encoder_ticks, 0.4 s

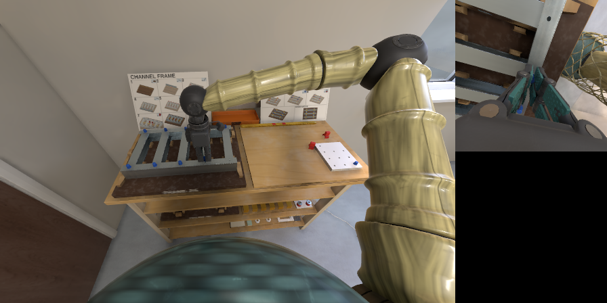R joints 113 22 78 120 107 77 -1, 533 91 112, 0 0 -100, -100 -9 0, 6. Torso joints 553. Base. Head 0 46. Camera 131 0 553, 70 0 -72, 0 -100 0
3335,2295,2938,3411,3270,2926,2032,6,553,0,0,2048,2048,2569

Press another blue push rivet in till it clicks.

3328,2293,2930,3414,3259,2919,2036,0,553,0,0,2048,2048,2569
